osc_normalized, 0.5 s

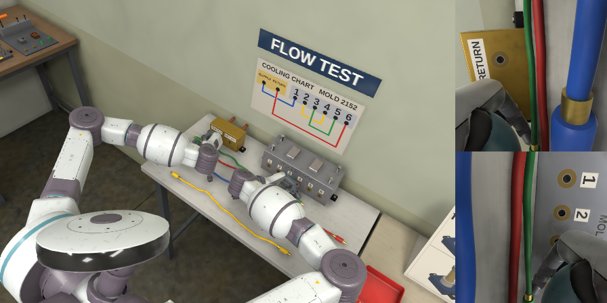R 814 -182 16, 17 -86 -49, 99 16 6, 11, tips 21 36 153, 23 80 155, 8 54 93. L 819 298 17, 18 86 -48, -98 17 -6, 13, tips 22 -35 153, 23 -81 154, 9 -55 93. Base. Camera 25 -362 1080, 57 37 -74, 60 -80 7

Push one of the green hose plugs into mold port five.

[-0.003, 0.000, -0.009, 0.000, 0.000, 0.000, 0.80, 0.000, 0.000, 0.000, 0.000, 0.000, 0.000, 0.000, 0.000, 0.000, -0.005, 0.001, -0.009, 0.000, 0.000, 0.000, 0.79, -0.003, -0.008, -0.001, -0.005, -0.008, -0.002, 0.000, 0.000, 0.000, 0.000, 0.000, 0.000]
